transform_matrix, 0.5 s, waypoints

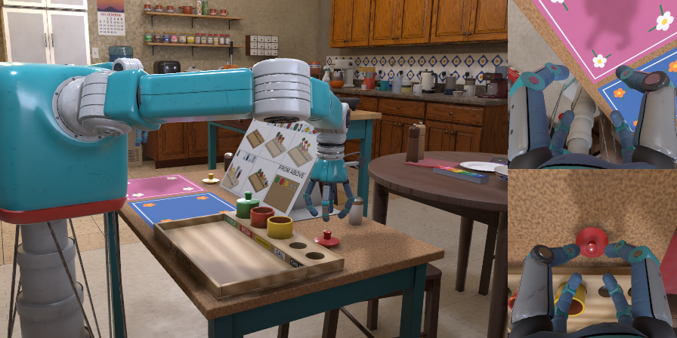R 487 -427 859, 1 0 -100, -84 -54 -1, 44, tips 0 -29 123, 28 0 123, 0 29 123, -29 0 124. L 347 251 952, -1 1 -100, 100 0 -1, 75, tips 0 44 123, 44 0 123, 0 -44 123, -44 0 123. Base. Camera -313 -1093 1183, 64 74 -21, 76 -65 1
right matrix: 0.542 -0.841 0.011 0.487 -0.841 -0.542 0.002 -0.427 0.004 -0.011 -1.000 0.859; gripper: 0.044; thumb: 0.000 -0.029 0.123; index: 0.028 0.000 0.123; middle: 0.000 0.029 0.123; ring: -0.029 0.000 0.124
left matrix: 0.003 1.000 -0.006 0.347 1.000 -0.003 0.006 0.251 0.006 -0.006 -1.000 0.952; gripper: 0.075; thumb: 0.000 0.044 0.123; index: 0.044 0.000 0.123; middle: 0.000 -0.044 0.123; ring: -0.044 0.000 0.123
base: 0.000 0.000 0.000

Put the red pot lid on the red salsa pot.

right matrix: 0.541 -0.841 0.013 0.488 -0.841 -0.541 0.001 -0.427 0.006 -0.011 -1.000 0.851; gripper: 0.035; thumb: 0.000 -0.025 0.123; index: 0.024 0.000 0.123; middle: 0.000 0.024 0.123; ring: -0.024 0.000 0.123
left gripper: 0.076; ring: -0.045 0.000 0.123
